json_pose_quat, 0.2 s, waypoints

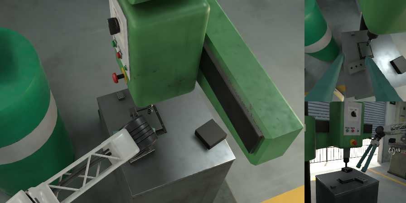R 767 -113 150, 41 25 -88, 50 -87 -2, 106. Camera 157 -444 1450, 50 21 -84, 41 -91 1
{"arm": {"position": [0.767, -0.113, 0.150], "rotation": [0.072, -0.937, -0.247, -0.236], "gripper": 0.106}}

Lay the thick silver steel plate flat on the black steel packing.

{"arm": {"position": [0.812, -0.126, 0.125], "rotation": [0.093, -0.909, -0.289, -0.287]}}
